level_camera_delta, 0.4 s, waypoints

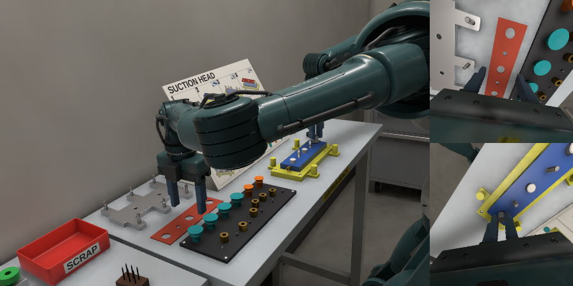R 270 410 1105, 0 100 -1, -93 0 -36, 15. L -94 430 770, 1 100 0, 83 0 -56, 65. Base. Camera 468, -3 35 94, 100 8 0

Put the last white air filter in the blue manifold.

R500510500500501500490 L500500500 B500500500
